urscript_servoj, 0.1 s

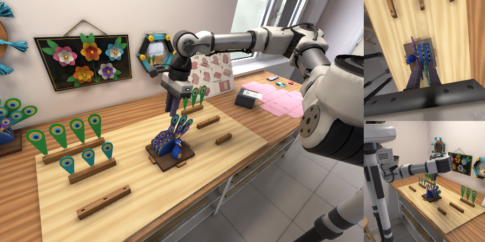R joints 56 102 -88 123 -76 76 -24, 644 77 200, 1 17 -99, 100 -1 1, 20. Torso joints 628. Base. Camera 235 368 527, 61 -52 -59, -60 -80 8
servoj([0.9858, 1.7773, -1.5385, 2.1419, -1.3190, 1.3284, -0.4196])
rq_move(208)
set_torso([0.628])
set_base([0.000, 0.000, 0.0000])

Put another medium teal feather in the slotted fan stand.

servoj([0.8460, 1.7923, -1.5485, 2.0902, -1.3197, 1.3184, -0.3323])
set_base([0.000, 0.000, 0.0001])
